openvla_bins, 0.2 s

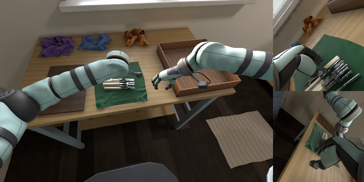R 107 -15 511, -8 53 84, -99 -11 -2, 30, tips 12 18 105, 17 60 105, 4 61 105. L -63 -72 601, -4 54 84, 5 84 -54, 20, tips 13 -23 104, 17 -55 105, 4 -55 105. Base. Camera 488, 5 -54 -84

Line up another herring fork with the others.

128 128 128 128 128 128 95 128 128 128 128 128 128 128 128 128 129 126 128 128 128 128 62 128 128 128 128 128 128 128 128 128 128 128 128
